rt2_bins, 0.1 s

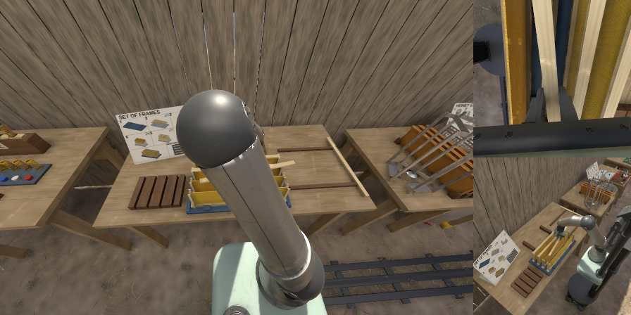R 422 60 164, 0 0 -100, 99 17 0, 18. Base. Camera 9 145 761, 64 -4 -77, -6 -100 0

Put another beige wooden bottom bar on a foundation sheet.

0 125 140 125 128 128 118 254 128 128 128
